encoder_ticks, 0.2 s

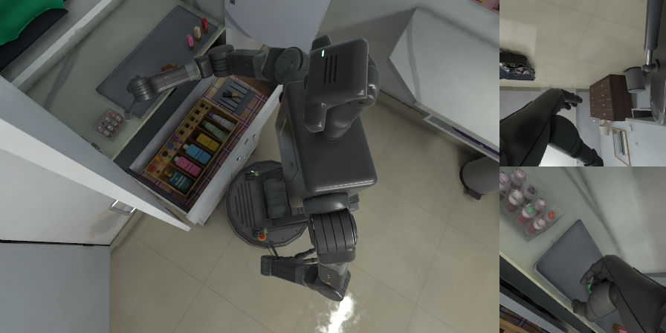R joints 44 38 -41 79 14 -94 51, 529 -415 802, -28 -22 -93, 77 -64 -8, 17, tips 15 25 124, 15 70 125, 6 43 74, -10 40 66, -21 39 60. L joints -15 30 -32 68 41 -115 42, -105 310 616, -92 -21 34, 40 -45 80, 96, tips 15 12 123, 21 -106 124, 4 -106 125, -13 -107 122, -28 -104 102. Torso joints 291. Base. Camera 267 235 1815, -11 -28 -95, -99 14 7
2551,2486,1585,2945,2212,983,2634,17,15,25,124,15,70,125,6,43,74,-10,40,66,-21,39,60,1874,2387,1686,2823,2509,739,2528,96,15,12,123,21,-106,124,4,-106,125,-13,-107,122,-28,-104,102,291,0,0,2048

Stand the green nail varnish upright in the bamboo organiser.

2581,2485,1563,2838,2189,984,2666,17,15,25,124,15,69,125,6,43,73,-10,40,66,-21,39,60,1874,2387,1686,2823,2509,739,2528,96,15,12,123,21,-106,124,4,-106,125,-13,-107,122,-28,-104,102,291,0,0,2048
